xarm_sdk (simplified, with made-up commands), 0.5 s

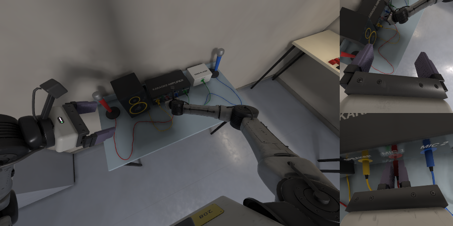R 619 -191 59, 76 -1 -65, -1 -100 0, 13. L 412 111 442, 27 -69 -67, -95 -31 -6, 94. Camera 217 -24 744, 41 -17 -90, -39 -92 0
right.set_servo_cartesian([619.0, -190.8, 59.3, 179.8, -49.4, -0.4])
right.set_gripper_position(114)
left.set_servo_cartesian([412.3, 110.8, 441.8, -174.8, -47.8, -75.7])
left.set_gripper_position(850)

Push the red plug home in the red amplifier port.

right.set_servo_cartesian([638.5, -190.8, 62.7, 179.9, -50.2, -0.5])
right.set_gripper_position(1)
left.set_servo_cartesian([413.3, 110.8, 442.2, -174.8, -47.8, -75.7])
